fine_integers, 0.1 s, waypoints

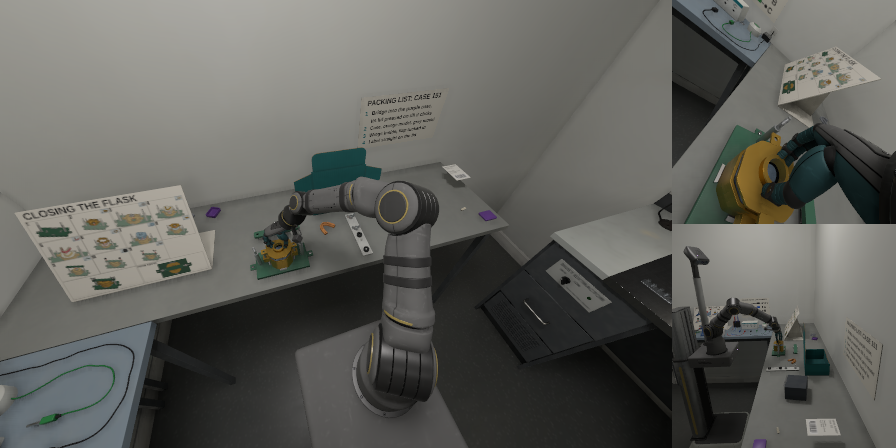R 505 176 92, -1 1 -100, 41 91 0, 32, tips 12 16 104, 17 61 105, 4 60 105. Base. Camera 15 134 704, 63 -21 -74, -32 -95 0
50547,17594,9196,-6525,-30574,-44,3199,1248,1559,10419,1714,6074,10510,397,5961,10488,0,0,0

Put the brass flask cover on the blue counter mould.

50496,17613,8231,-6577,-30533,-58,1732,1476,3838,9787,1751,4460,10103,445,5236,10268,-94,-41,0
